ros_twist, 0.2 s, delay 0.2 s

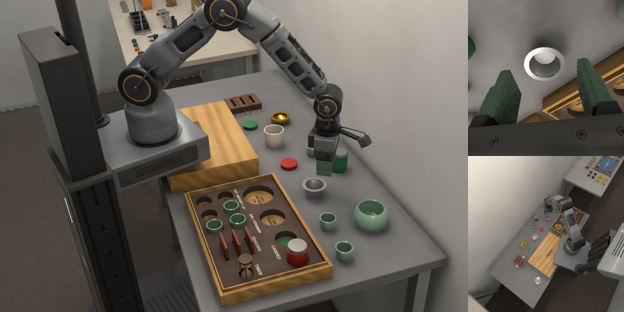R 410 -334 916, 0 0 -100, -75 -67 0, 63. Base. Camera -351 -1250 1725, 39 74 -55, 86 -51 -7

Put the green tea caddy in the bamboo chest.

twist: {linear: {x: 0.177, y: 0.137, z: -0.016}, angular: {x: 0.00, y: 0.00, z: 0.38}}
gripper: {position: 0.063}
cmd_vel: {linear: {x: 0.000, y: 0.000}, angular: {z: 0.00}}
